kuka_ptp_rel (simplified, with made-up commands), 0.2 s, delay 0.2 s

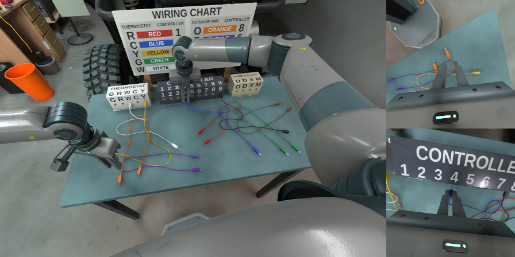R joints 82 30 -94 83 -98 80 -115, 686 -173 58, 3 0 -100, -17 -98 0, 11. L joints 89 42 -106 134 -103 78 65, 431 175 81, 0 0 -100, 47 88 0, 25. Torso joints 717. Base. Camera 126 -22 632, 55 -18 -82, -32 -95 0

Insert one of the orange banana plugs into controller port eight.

R: GRIP(0.0)
L: PTP_REL {A1 -0.19, A2 0.27, A3 0.13, A4 0.42, A5 -0.19, A6 0.13, A7 1.15}
